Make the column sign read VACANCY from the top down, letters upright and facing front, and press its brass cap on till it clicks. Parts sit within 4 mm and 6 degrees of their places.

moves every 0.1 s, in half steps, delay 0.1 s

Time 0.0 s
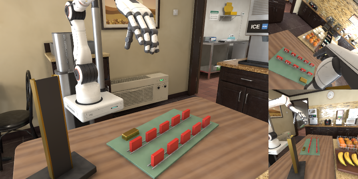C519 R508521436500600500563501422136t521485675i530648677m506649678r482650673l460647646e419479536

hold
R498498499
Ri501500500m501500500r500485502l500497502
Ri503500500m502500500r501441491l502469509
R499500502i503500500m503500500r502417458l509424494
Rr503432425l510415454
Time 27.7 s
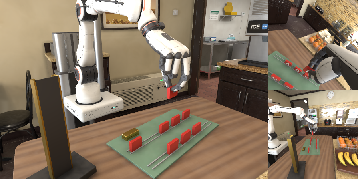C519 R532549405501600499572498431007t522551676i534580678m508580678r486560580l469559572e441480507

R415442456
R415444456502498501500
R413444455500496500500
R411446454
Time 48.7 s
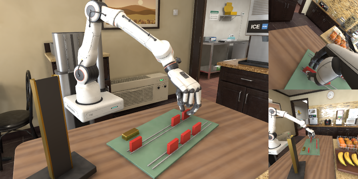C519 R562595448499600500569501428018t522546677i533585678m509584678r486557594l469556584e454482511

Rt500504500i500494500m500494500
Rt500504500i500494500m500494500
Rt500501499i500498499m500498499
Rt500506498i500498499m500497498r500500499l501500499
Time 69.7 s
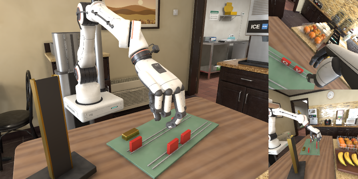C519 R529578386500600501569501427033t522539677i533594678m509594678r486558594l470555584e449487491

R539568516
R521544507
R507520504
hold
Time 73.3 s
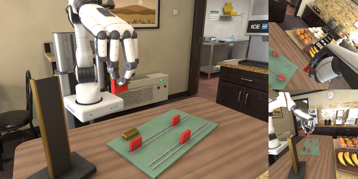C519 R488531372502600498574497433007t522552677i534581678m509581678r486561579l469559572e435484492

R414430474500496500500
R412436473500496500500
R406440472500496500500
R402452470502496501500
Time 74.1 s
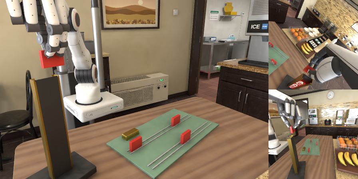C519 R452515360504600498577496437007t522552677i534581678m509581678r486561579l469559572e426493474

R483516497
hold
hold
hold
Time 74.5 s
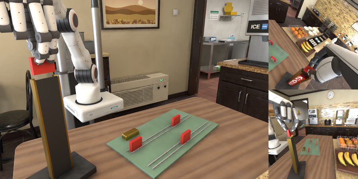C519 R448518359504600498577496437007t522552677i534581678m509581678r486561579l469559572e424494473

R500502504501500503500
R500506504
R501508503
R499506502499502502500
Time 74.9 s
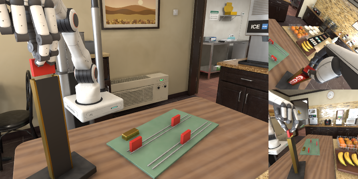C519 R448519359502600499577497437007t522552677i534581678m509581678r486562579l469559572e424494474

R498508503
R500508504
R501508503
R499508502
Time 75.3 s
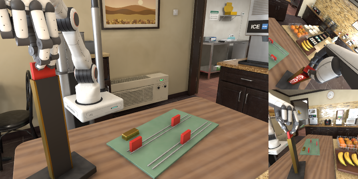C519 R448521360502600498577498436007t522552677i534581678m509581678r486561579l469559572e425493475

R498508503i499493497m500495498
R500508504
R501508503
R501506503t501510497i499494498
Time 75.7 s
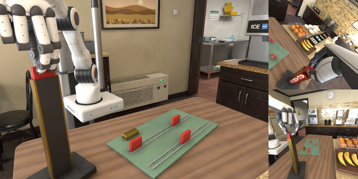C519 R448524360502600498577498436007t522552677i534581678m509581678r486561579l469559572e425492476

R499506502t500504499i499498500m500498500
R499504502t500499500i500501500m500501500
Rt500499500i500501500
Rt500498500i500502500m500502500
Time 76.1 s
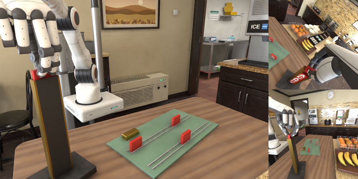C519 R448525359502600498577498436011t522550677i534582678m509582678r486561579l469559572e425491477

Rt500498500i500502500m500502500
Rt500495500i500504500m500504500r500500501l500500501
Rt500491500i500510500m500509500r500500504l500499502
Rt500491500m500509500r500497508l501497508
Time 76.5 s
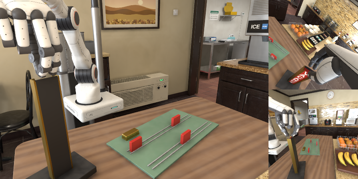C519 R448525359502600498577498436021t521545677i534587678m509588678r486561581l469559573e425491477

Rr500495507l501498505
Ri500502500r500497507l501498507
Rr500499506l501499506
R506494510t500497500i500503500m500503500
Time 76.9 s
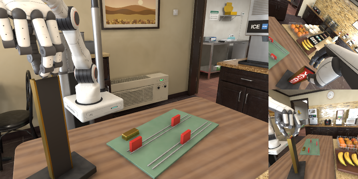C519 R448525359502600498577498436033t521539677i534593678m509594678r486557590l469556581e425491477

R522480526t500492500i500508500m500508500r500500503
R540472548t500488500i500512500m500512500
R557482567500502500500
R567506577500504500500
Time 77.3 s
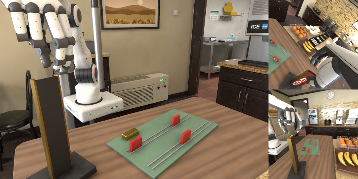C519 R456521368502600498576498436055t521528677i534605678m509605678r486557594l470556584e427486486

R566530579502504501500
R563548575
R558562568502504501500
R552570562
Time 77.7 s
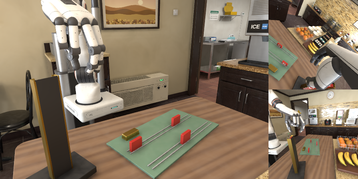C519 R469531384501600499574499433058t521527677i534606678m509606678r486557594l470556584e430480505

R550576558501504498500
R547580554
R546582553501502498500
R544584552502504501500
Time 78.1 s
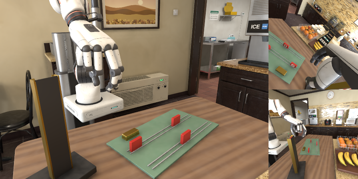C519 R479547394501600499573499432058t521527677i534606678m509606678r486557594l470556584e430478514

R541588549
R541588546500504500500
R537590544
R537592544501504498500
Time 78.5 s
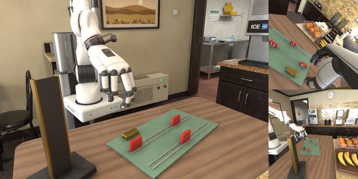C519 R489568406500600500571500429058t521527677i534606678m509606678r486557594l470556584e430478520

R535594540
R530588536500502500500
R521570524500502500500
R512548516
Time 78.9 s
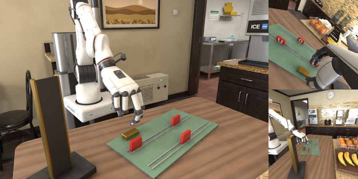C519 R495586413499600501569501428058t521527677i534606678m509606678r486557594l470556584e430478519

R503524506
hold
hold
R499498502
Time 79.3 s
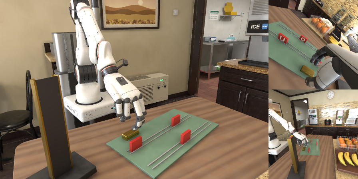C519 R496590414500600501569501428058t521527677i534606678m509606678r486557594l470556584e431478517

R499504502
R497520501
R497534501
R497534501
R498526499498500499500t500507500i500496500m500495500
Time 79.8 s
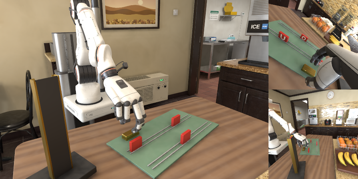C519 R496595414500600501569501428058t521527677i534606678m509606678r486557594l470556584e433478515

R498522499i500495500
R499520502t500507500i500495500m500495500
R499512502t500505500i500495500m500495500
Rt500504500i500495500m500495500
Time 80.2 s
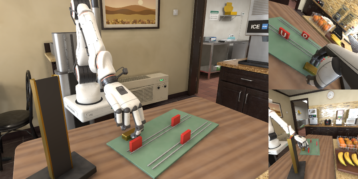C519 R496600414500600501569500428046t521534677i534601678m509601678r486557594l470556584e433478513

Rt500504500i500495500m500495500
Rt500505500i500495500m500494500
Rt500505500i500495500m500494500
Rt500505500i500495500m500494500
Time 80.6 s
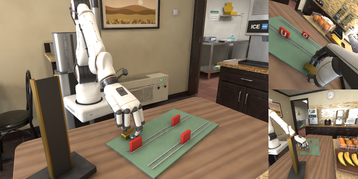C519 R496600414500600500569500428033t522540677i534594678m509594678r486557594l470556584e433478513

Rt500505500i500495500m500494500
Rt500505500i500495500m500494500
Rt500504499i500498500m500497499
Rt501518494i499493497m499493496r500500497l500500498
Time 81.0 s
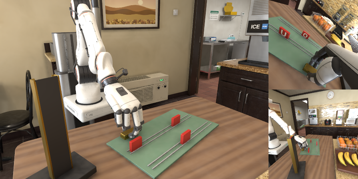C519 R496600414500600500569500428026t522542678i534590679m509589679r486557594l470556584e433478513

Rt503530489i498488495m499487493r500500496l501500496
Rt503534487i497485494m499484492r500500496
Rt503532488i497484495r500500496l501501496
Rr500500496l501501496
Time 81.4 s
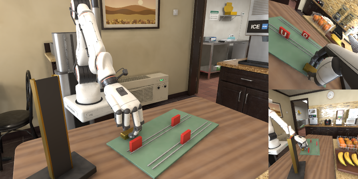C519 R496600414500600500569500428023t522545676i533590677m509589678r486557589l470556580e433478513

R498498499r500500496
Rr499501496l500501497
Rr499501496l500501497
hold
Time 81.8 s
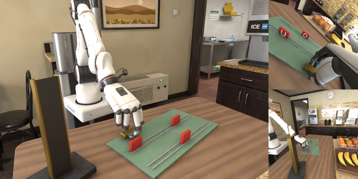C519 R496600414500600500569500428023t522545676i533590678m509589678r486557584l470557576e434478512

Rr500501497l500501497
hold
R498482499
R497462498r499502499l500501499
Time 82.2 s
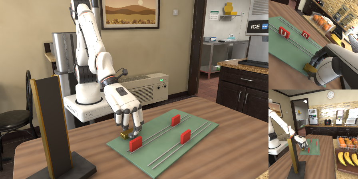C519 R495600414500600500569500428023t522545676i533590678m509589678r486558581l469559573e433478513

R492434493
R486416488500498500500
R481404480t502532488r500502499
R475402475502496501500
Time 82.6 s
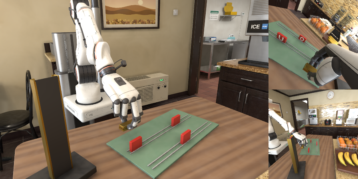C519 R494588412501600500570499428023t522545676i533590678m509589678r485560580l469560572e431478518

R471400470
R469404466502496501500
R467404465
R465410464502496501500
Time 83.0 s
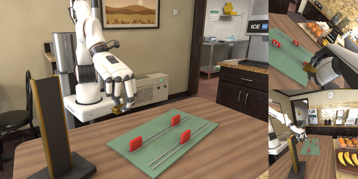C519 R489567406500600500571500430023t521546676i533590678m509589678r486561579l469560572e430478521

R463410460
R460412457499496502500
R458414453
R456414452502496501500
